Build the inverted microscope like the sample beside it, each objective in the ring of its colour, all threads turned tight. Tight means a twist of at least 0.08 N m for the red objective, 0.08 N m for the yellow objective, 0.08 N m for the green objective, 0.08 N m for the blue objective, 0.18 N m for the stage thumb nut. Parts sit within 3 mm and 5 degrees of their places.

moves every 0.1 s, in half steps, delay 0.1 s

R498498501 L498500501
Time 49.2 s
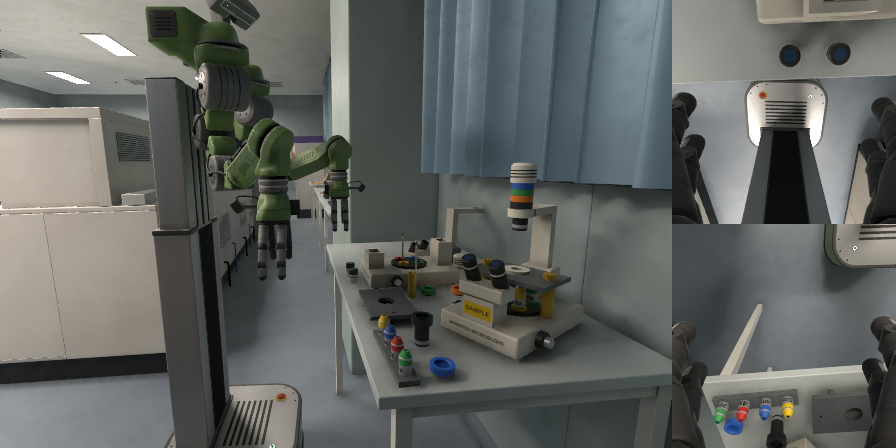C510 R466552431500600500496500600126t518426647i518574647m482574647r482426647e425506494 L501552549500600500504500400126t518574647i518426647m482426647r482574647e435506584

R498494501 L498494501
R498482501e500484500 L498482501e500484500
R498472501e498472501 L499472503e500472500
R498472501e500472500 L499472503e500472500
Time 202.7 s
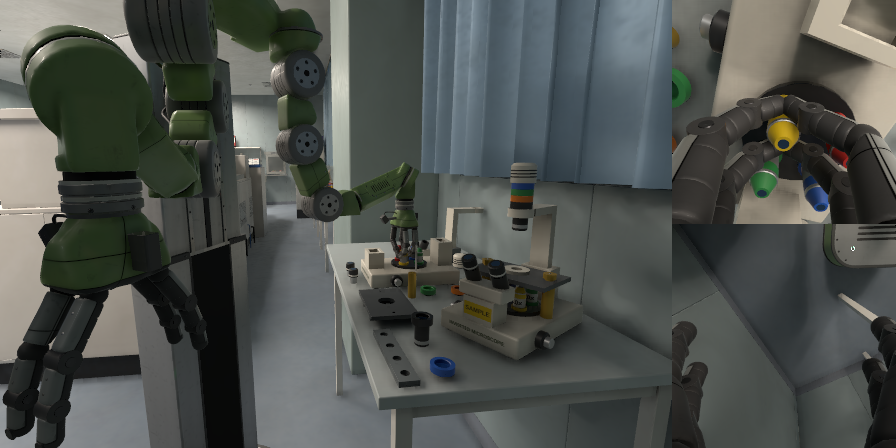C510 R449547324500600500538500592126t518426647i518574647m482574647r482426647e437502398 L554576532500600500460500591000t519504645i518494645m482494646r482505646e488528495

L500498500500618500500
L497498499500618500500
L497498499500616500500
L497498499499616498500
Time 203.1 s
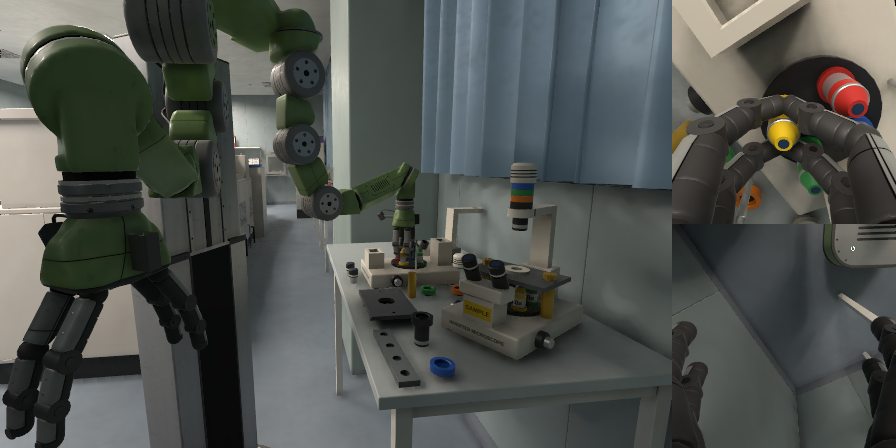C510 R449547324500600500538500593126t518426647i518574647m482574647r482426647e437502398 L554575532500600500552500586000t519505645i518494645m482495646r482505646e488528495

L497500499499616498500
L498498501500618500500
L497498499500618500500
L497498499500616500500
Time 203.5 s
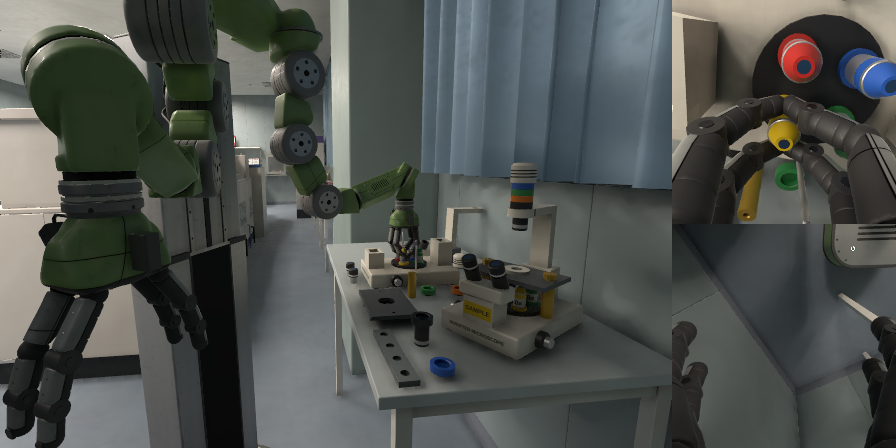C510 R449547324500600500538500592126t518426647i518574647m482574647r482426647e437502398 L554576532500600500596500528000t519505645i518494645m482495646r482505646e488527495

L496498501500616500500
L496498501500616500500
L498500501499616498500
L497500499499618498500
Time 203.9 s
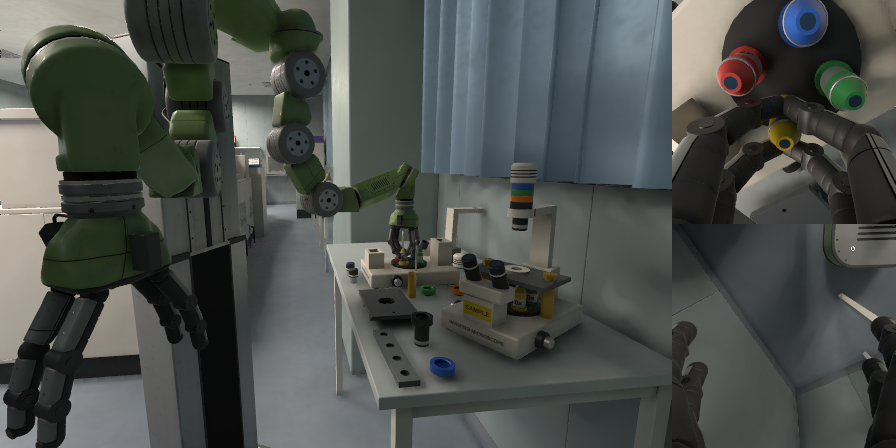C510 R449547324500600500538500592126t518426647i518574647m482574647r482426647e437502398 L554576532499600500579500438000t519505645i518494645m482495646r482505646e488525494

L496498501500618500500
L496498501500610500500
L497498499500568500500
L497500499500526500500
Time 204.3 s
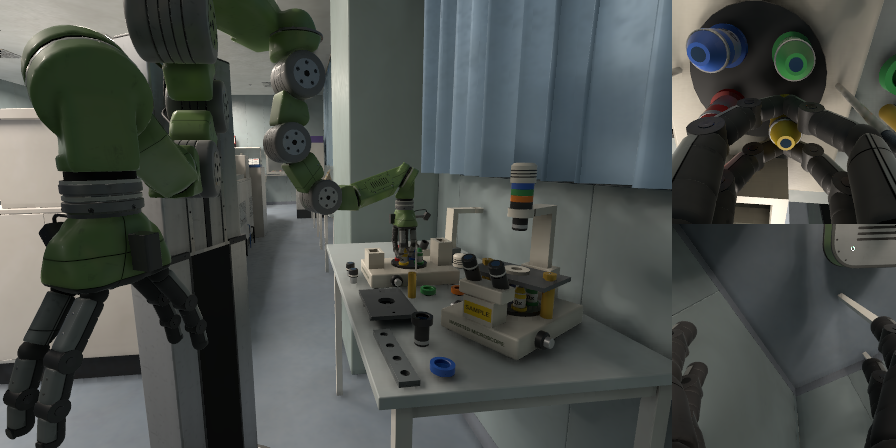C510 R449547324500600500538500592126t518426647i518574647m482574647r482426647e437502398 L554575532500600500511500401000t519504645i518494645m482495646r482505646e487523494

Le500522500
Le500524500
Lt500488494i500519490m500519490r500481490
L497496499t500487493m500520489r500480489
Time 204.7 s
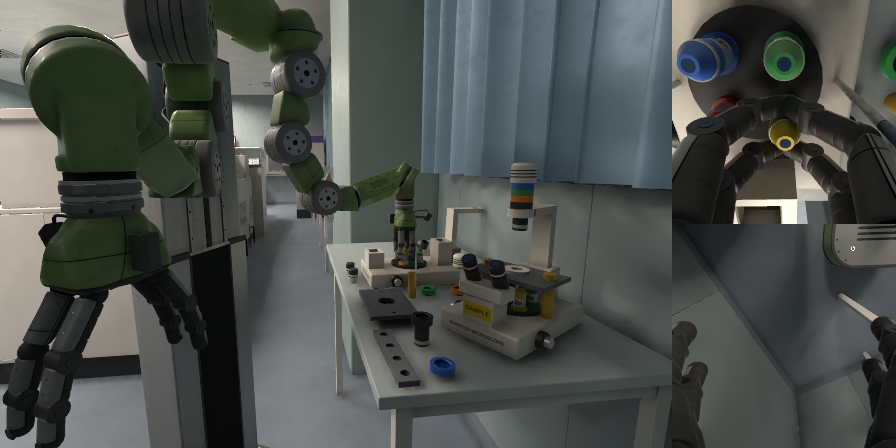C510 R449547324500600500538500592126t518426647i518574647m482574647r482426647e437502398 L554576532500600500506500400000t519504645i518494646m482495646r482505646e487524494

L497488503t500492496i500513493m500513493r500487493
L497478505500492500500t500502499i500501498m500501498r500499498
L497472505500452500500t499509501i500493501m500492501r500508501
L497472505500408500500t499508501i500492501m500492501r500509501
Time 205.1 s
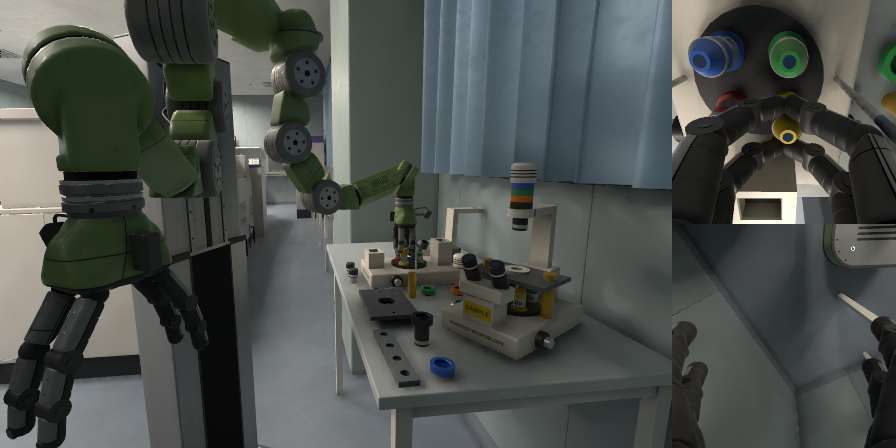C510 R449547324500600500538500592126t518426647i518574647m482574647r482426647e437502398 L554573532499600500512500401000t519507645i518494645m482493645r482506646e488523495

L499478503500386500500t500506501r500507501
L500486500500382500500i500496501
L500494500500382500500
L498498501500382500500
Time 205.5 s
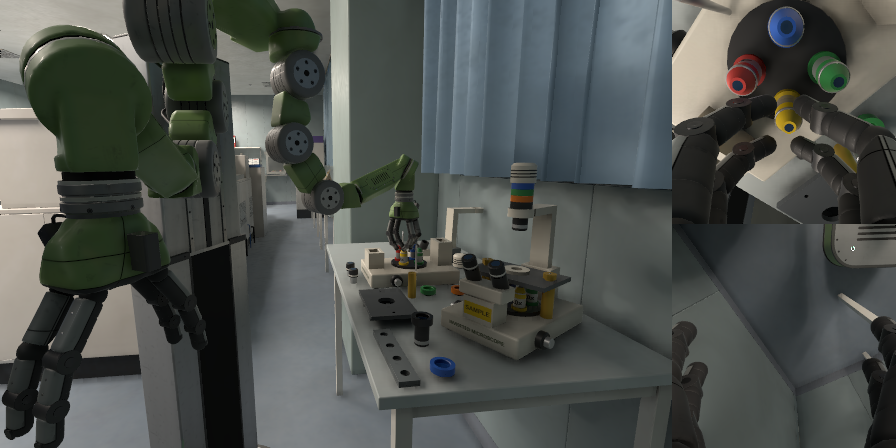C510 R449547324500600500538500592126t518426647i518574647m482574647r482426647e437502398 L554569533500600500580500441012t519514646i518486646m482486646r482514646e489524495

L498498501500380500500
L497500499500380500500
L500500500500382500500
L498500501501382502500
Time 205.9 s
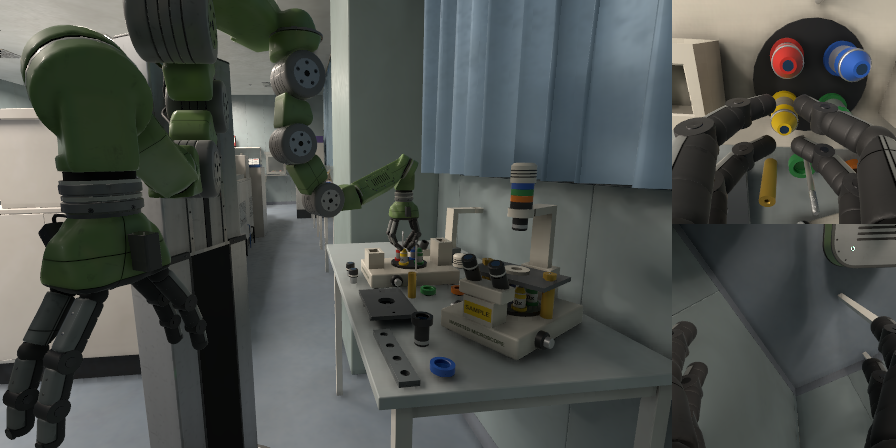C510 R449547324500600500538500592126t518426647i518574647m482574647r482426647e437502398 L554569533500600500599500513012t519514646i518486647m482486647r482514647e489525495

L498498501500382500500
L497500499500382500500
L500498500500382500500
L500498500500380500500
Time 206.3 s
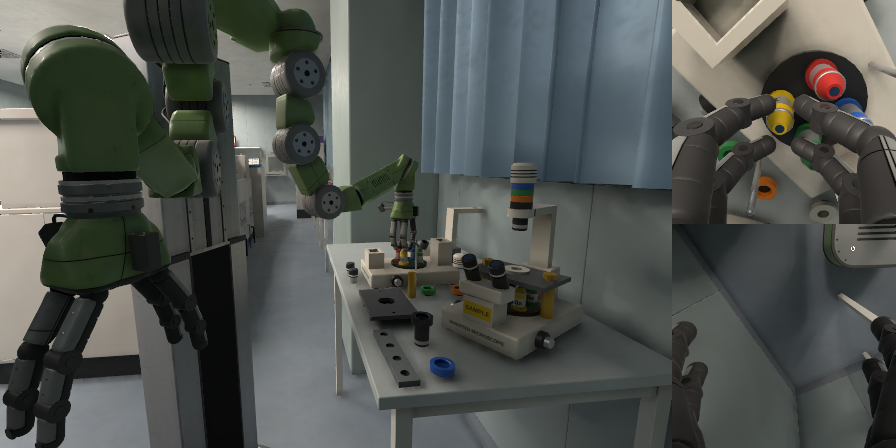C510 R449547324500600500538500592126t518426647i518574647m482574647r482426647e437502398 L554569533500600500546500589012t519514646i518486647m482486647r482514647e489527496

L498498501500380500500
L498500501500382500500
L498500501500382500500
L500498500500382500500
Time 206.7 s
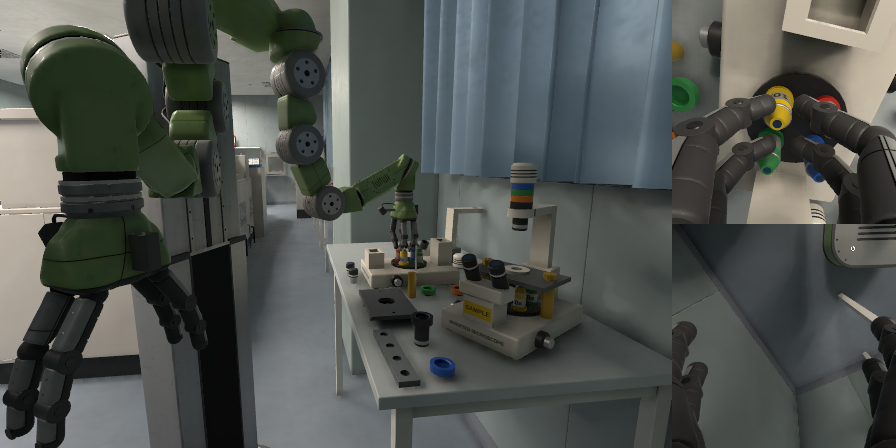C510 R449547324500600500538500592126t518426647i518574647m482574647r482426647e437502398 L554569533500600500462500593012t519514646i518486647m482486647r482514647e490528496

L497498499500382500500
L497500499500380500500
L498500501500380500500
L498500501499380498500
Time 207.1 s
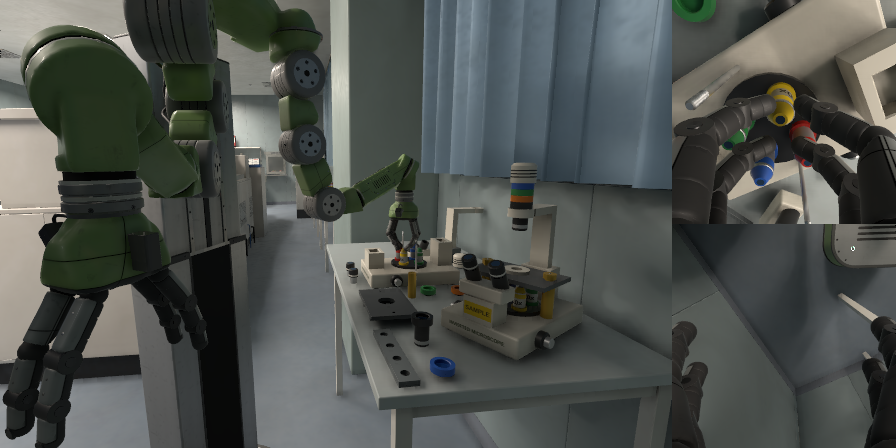C510 R449547324500600500538500592126t518426647i518574647m482574647r482426647e437502398 L554569533500600500405499531012t519514646i518486647m482486647r482514647e490528496

L498498501499382498500
L497498499500382500500
L498498501500382500500
L500498500500390500500
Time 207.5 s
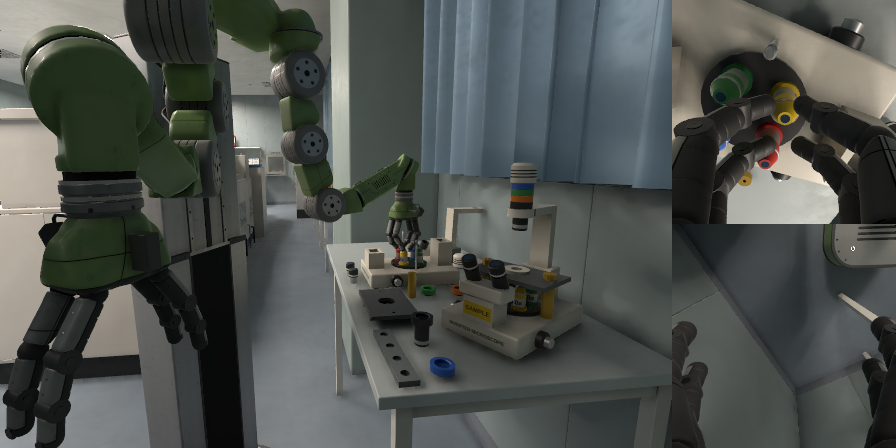C510 R449547324500600500538500592126t518426647i518574647m482574647r482426647e437502398 L554569533500600500415500448012t519514646i518486647m482486647r482514647e490529496

L498500501500428500500
hold
hold
hold
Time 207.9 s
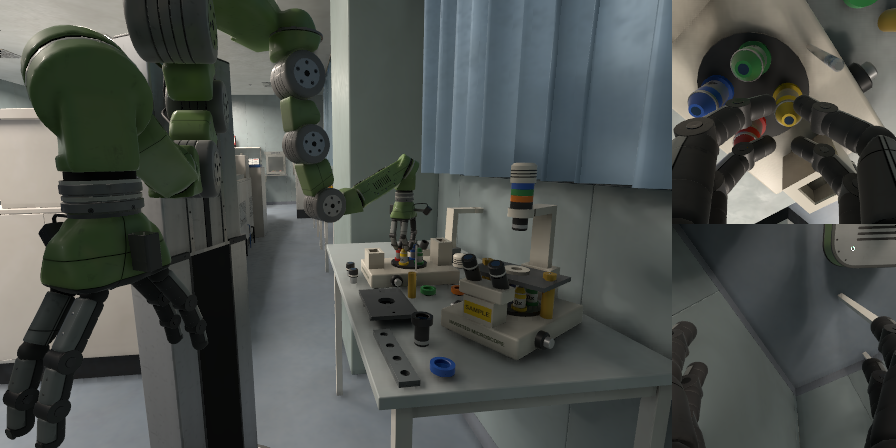C510 R449547324500600500538500592126t518426647i518574647m482574647r482426647e437502398 L554569533500600500444500417012t519514646i518486647m482486647r482514647e490529496

L497510499t500496500i500505500m500505500r500495500
L499522498
L501526496t500496500i500505500m500505500r500495500
L500524494t500496500i500506500m500505500r500495500
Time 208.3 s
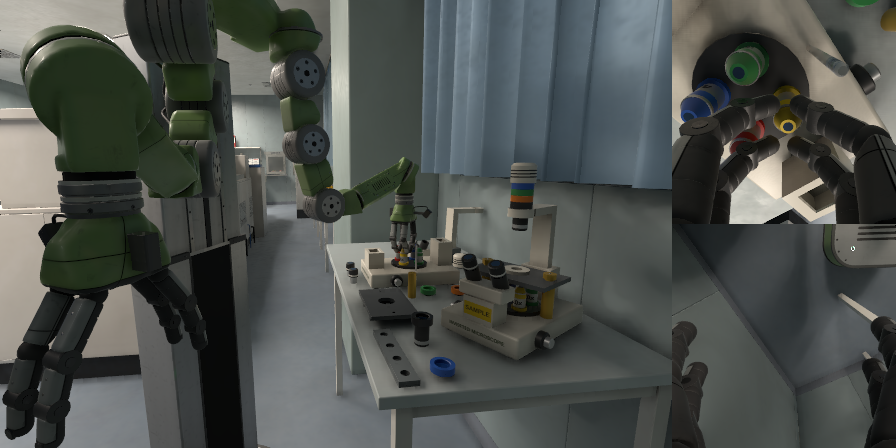C510 R449547324500600500538500592126t518426647i518574647m482574647r482426647e437502398 L554571533500600500443500418006t519511646i518489647m482489647r482511647e490529496

L496518495500510500500t499496500i500505500m500505500r500495500
L497510499499528498500t499495500i500505500
L498504501499562498500t500498499i500505498m500504498r500496498
L496500501500596500500t500493497i500511495m500511495r500489495
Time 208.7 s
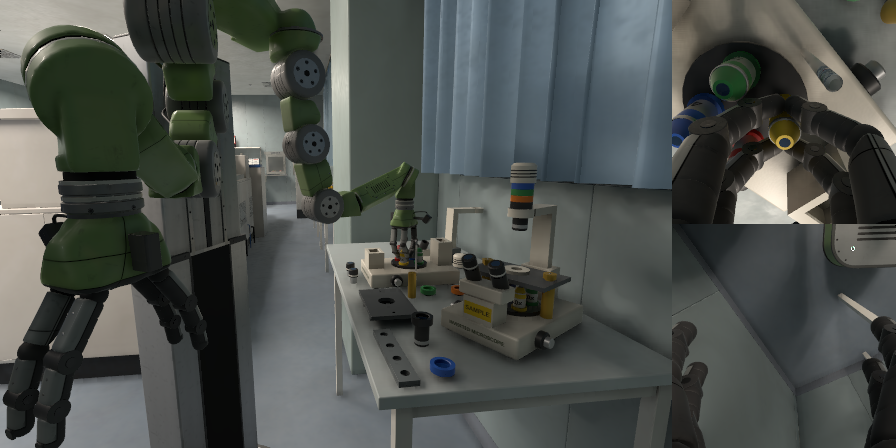C510 R449547324500600500538500592126t518426647i518574647m482574647r482426647e437502398 L554575532500600500432500427000t518507647i518493648m482493647r482507647e488530495

L496498501500614500500t500490495i500517491m500516492r500483492
L498498501500616500500t500487494i500521489m500520490r500480490
L499498503500616500500t500486493i500523487m500522488r500478488
L498498501500618500500t500485492i500525486m500524487r500476487
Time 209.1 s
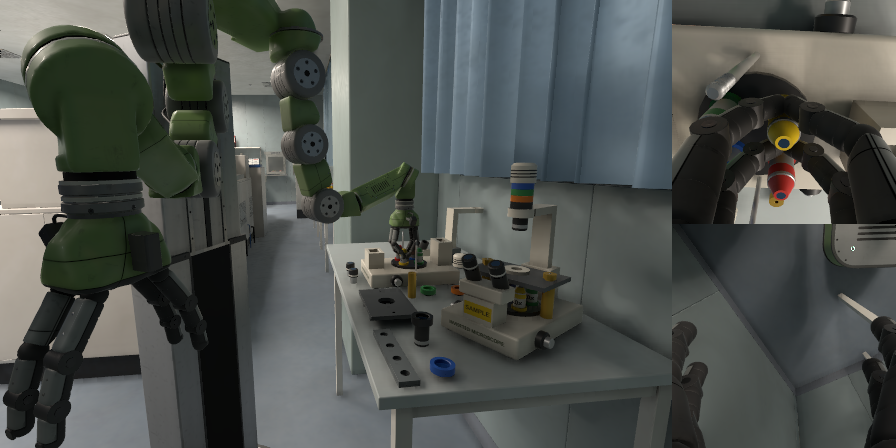C510 R449547324500600500538500592126t518426647i518574647m482574647r482426647e437502398 L554576532500600500400500498000t519505646i518495647m482495646r482505646e488530495

L498498501500618500500i500526485m500524486r500475486
L498498501500616500500t500485492
L498498501500616500500
L500500500499616498500
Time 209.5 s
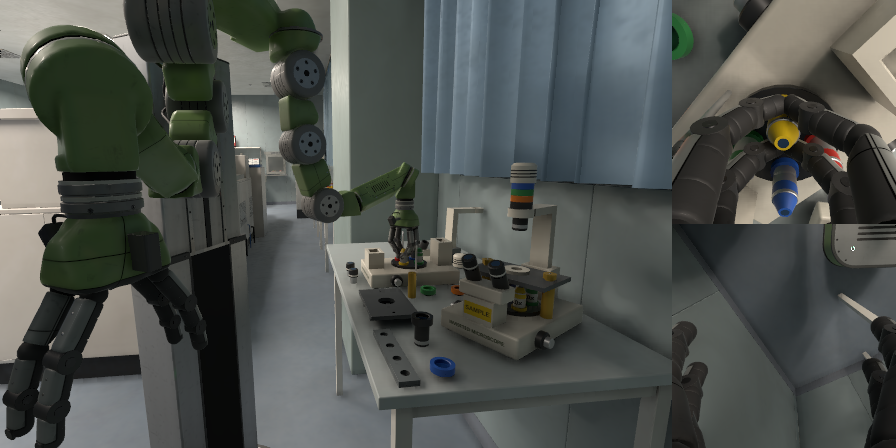C510 R449547324500600500538500592126t518426647i518574647m482574647r482426647e437502398 L554575532500600500433500574000t519505646i518495647m482495646r482505646e488529495

L500500500499616498500
L498498501500618500500
L498498501500618500500e500504500
L497500499500618500500
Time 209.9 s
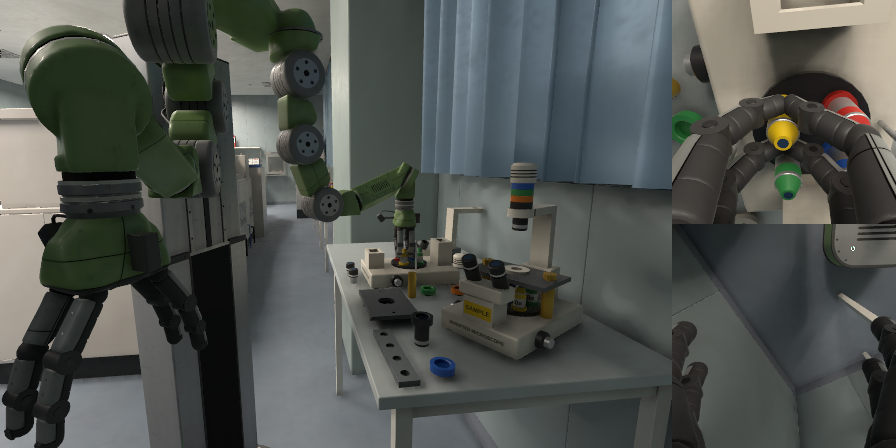C510 R449547324500600500538500592126t518426647i518574647m482574647r482426647e437502398 L554575532500600500511500599000t519505646i518495647m482495646r482505646e488529495

L497498499500616500500
L497498499500616500500
L497500499500618500500
L497498499499618498500
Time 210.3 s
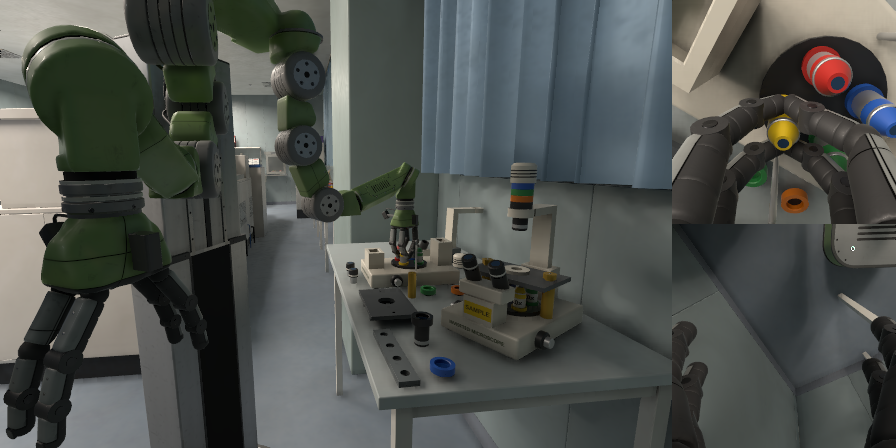C510 R449547324500600500538500592126t518426647i518574647m482574647r482426647e437503398 L554576532499600500575501566000t519505646i518495647m482495646r482505646e488529495

L496498499499616498500
L496498501500616500500
L498498501500616500500
L498500501500618500500
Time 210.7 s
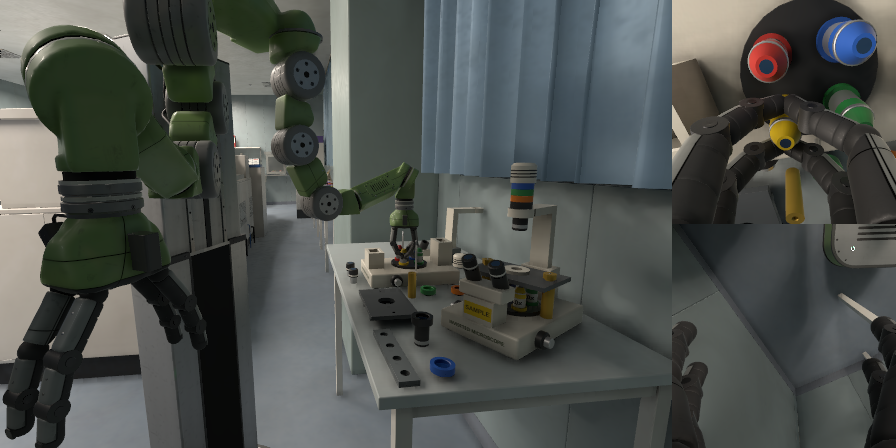C510 R449547324500600500538500592126t518426647i518574647m482574647r482426647e437503398 L554575532499600500597500476000t519505646i518495647m482495646r482505646e488528495

L498500501499618498500
L498498501499618498500
L497498499500616500500
L498500501500608500500
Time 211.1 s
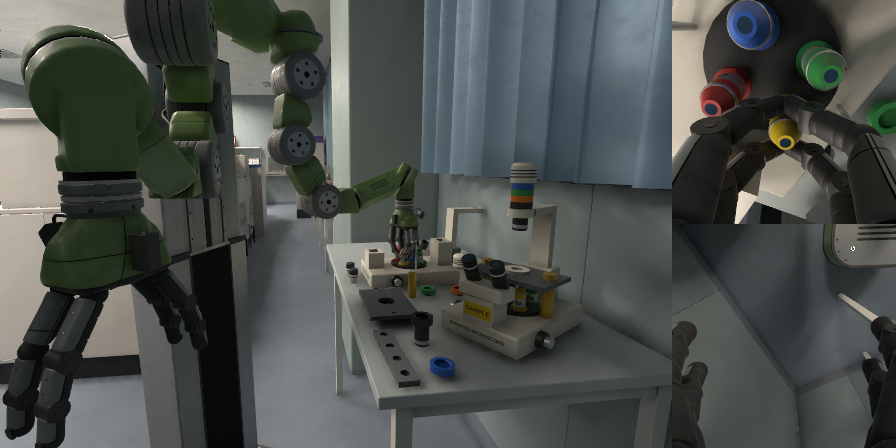C510 R449547324500600500538500592126t518426647i518574647m482574647r482426647e437503398 L554575532500600500546500411000t519505646i518495647m482495646r482505646e488526495

L498500501500570500500
L497498499500528500500
hold
hold
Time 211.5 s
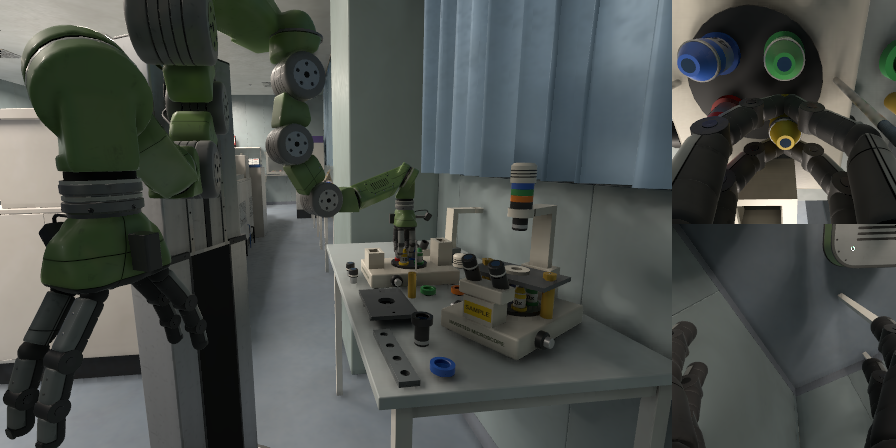C510 R449547324500600500538500592126t518426647i518574647m482574647r482426647e437503398 L554576532500600500506500400000t519505646i518495647m482495646r482505646e488525495

L497486503501498502500i500525486r500476487
L496474506499492504500t499492495i500515491m500515491r500485491
L496468506499456504500t499506499i500497498m500497498r500503498
L497470503499416503500t499516500i500484500m500484500r500515500
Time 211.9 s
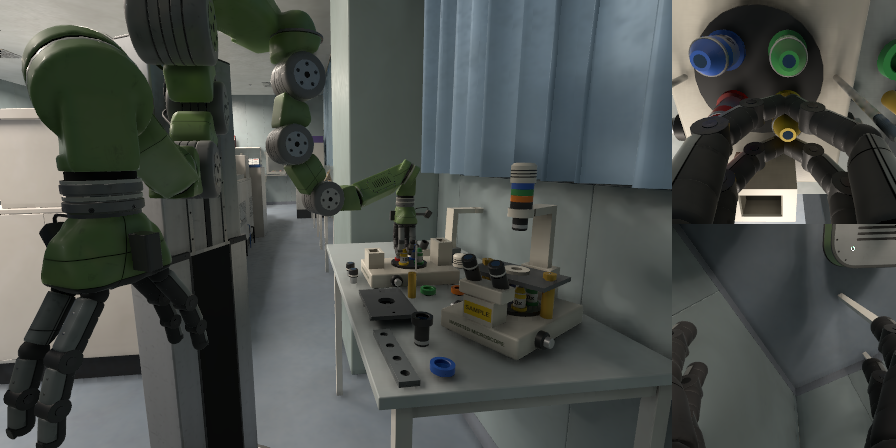C510 R449547324500600500538500592126t518426647i518574647m482574647r482426647e437503398 L554572532498600500511500401000t519506646i518495646m482495646r482506646e489524495

L498470501500394500500t500515501i500482501m500483501r500516501
L500474500500390500500
L500484500500390500500
L500494500500392500500i500498500r500503500
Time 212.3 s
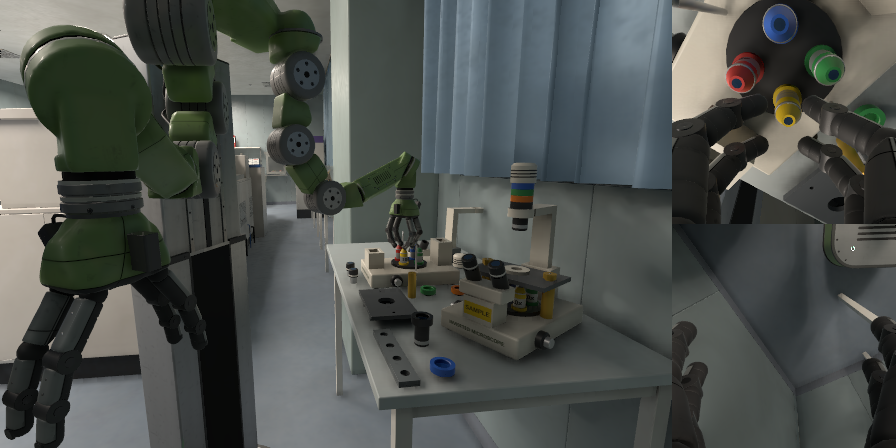C510 R449547324500600500538500592126t518426647i518574647m482574647r482426647e437503398 L553567533498600498576500435027t518521646i518479647m482479646r482521647e490524496

L500498500498390501500t500501500
L500498500496390501500
L497498499494390500500
L497500499493392498500
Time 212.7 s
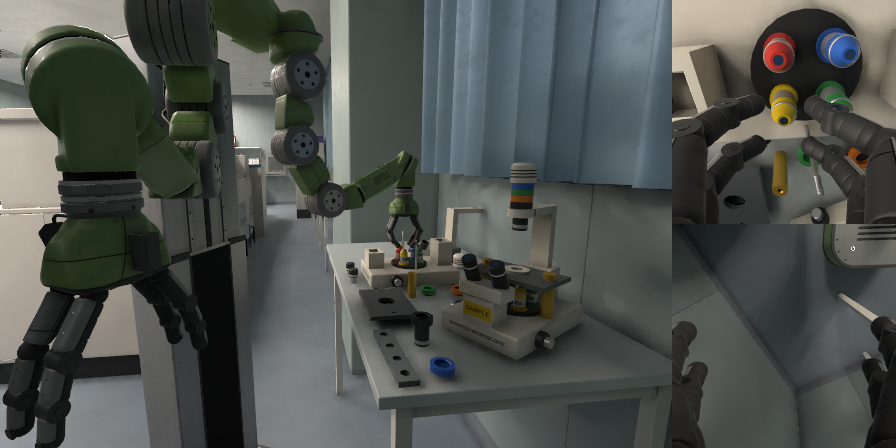C510 R449547324500600500538500592126t518426647i518574647m482574647r482426647e437503398 L554566532501600495600500510029t519523646i518478647m482478647r482523647e491526497

L501500497490392495500
L503500497487398492500
L503510495477434482500
L504522492472476471500
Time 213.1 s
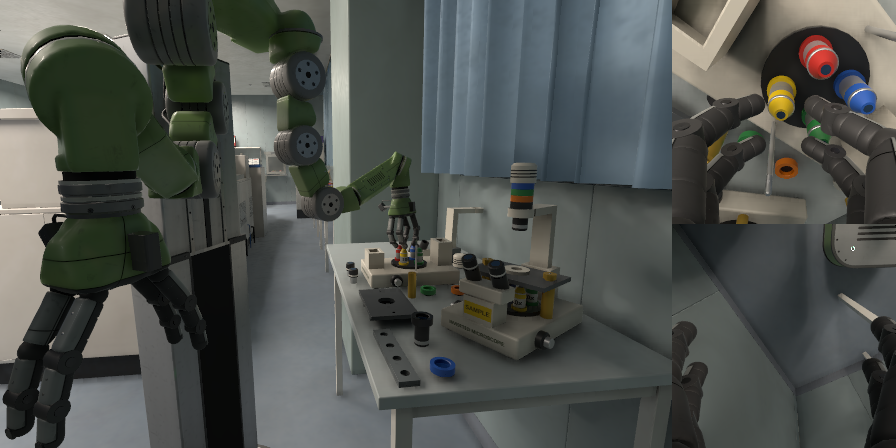C510 R449547324500600500538500592126t518426647i518574647m482574647r482426647e437503398 L555567532511599491567500574029t519523646i518478647m482478647r482523647e488528496

L503528491472496467500
L504524492477500470500
L501514496486500482500
hold
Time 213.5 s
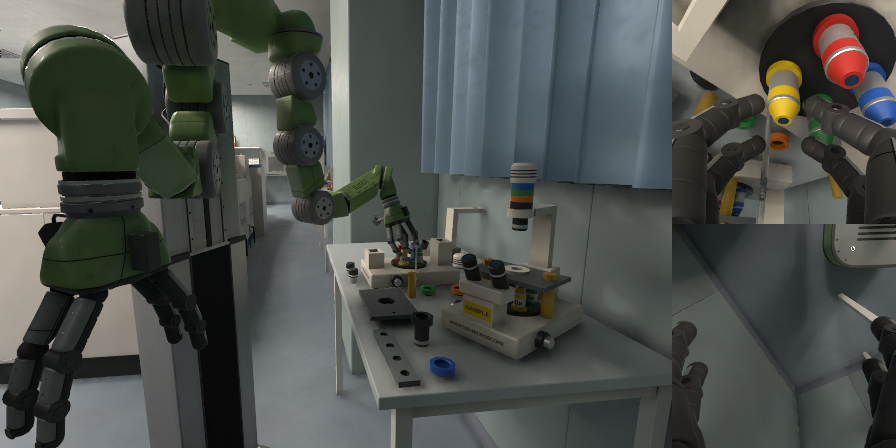C510 R449547324500600500538500592126t518426647i518574647m482574647r482426647e437503398 L556571530530592475564500577029t519523646i518478647m482478647r482523647e482531494

L499502498
hold
hold
Lt500498500i500503500m500503500r500498500
Lt500496500i500505500m500505500r500496500
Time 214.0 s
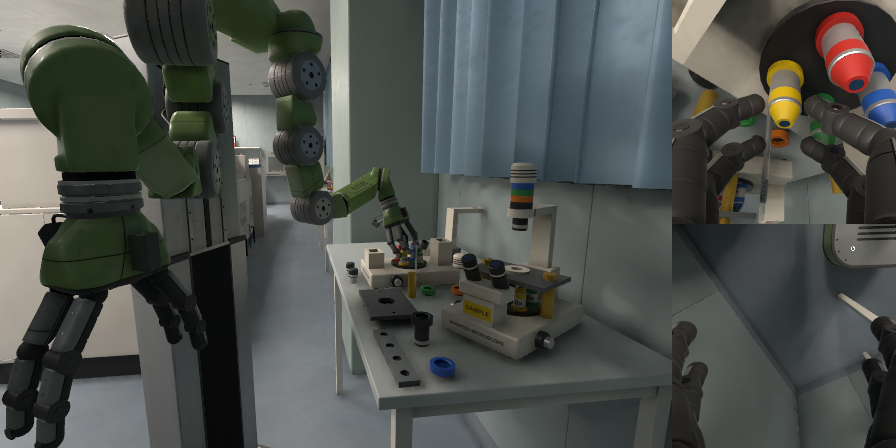C510 R449547324500600500538500592126t518426647i518574647m482574647r482426647e437503398 L556572529533591473563500577029t519523646i518478647m482478647r482522646e482531494

Lt500496500i500505500
Lt500496500i500505500m500505500r500496500
Lt500501500i500501500m500505500r500496500
Lt500501500m500505500r500496500
